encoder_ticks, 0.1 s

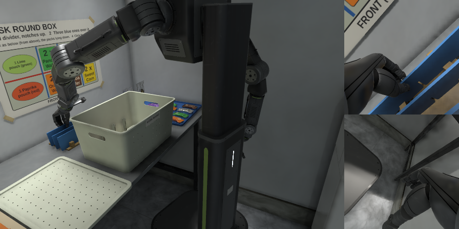R joints -42 6 5 50 -23 18 25, -39 -269 572, -21 0 -98, 98 0 -21, 81, tips 13 -10 103, 18 89 104, 3 90 105, -11 90 102, -24 88 86. L joints 57 46 -100 63 33 -26 74, 577 365 803, 0 0 -100, -98 -21 0, 1, tips 13 -32 105, 18 -46 105, 4 -45 105, -11 -43 103, -24 -42 92. Torso joints 842. Base. Camera -558 743 1317, 64 -65 -41, -72 -69 -3
1572,2114,2105,2616,1786,2254,2338,81,13,-10,103,18,89,104,3,90,105,-11,90,102,-24,88,86,2698,2572,911,2767,2428,1747,2893,1,13,-32,105,18,-46,105,4,-45,105,-11,-43,103,-24,-42,92,842,0,0,2048

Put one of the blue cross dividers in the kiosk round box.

1573,2114,2105,2615,1786,2255,2337,81,13,-10,103,18,89,104,3,90,105,-11,90,102,-24,88,86,2756,2639,914,2886,2465,1679,2859,0,13,-39,103,18,-43,104,4,-44,104,-11,-41,102,-23,-42,92,842,0,0,2048
